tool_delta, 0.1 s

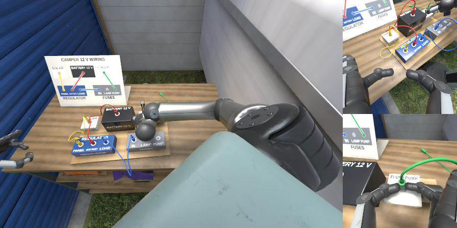R -144 590 458, -20 57 80, 97 0 25, 9, tips 0 -9 128, 23 104 128, 0 18 131, -23 103 129. L -534 502 214, 43 69 58, 79 2 -61, 24, tips 0 22 129, 23 -99 133, 0 -20 131, -23 -103 129. Base. Head -41 52. Camera 682, 0 79 61, 100 0 0

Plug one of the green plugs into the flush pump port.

R498500501500500500491t500512491i500500500m500477486r500502498 L500500500500500500501t500500500i500496496m500500500r500500500 B500500500
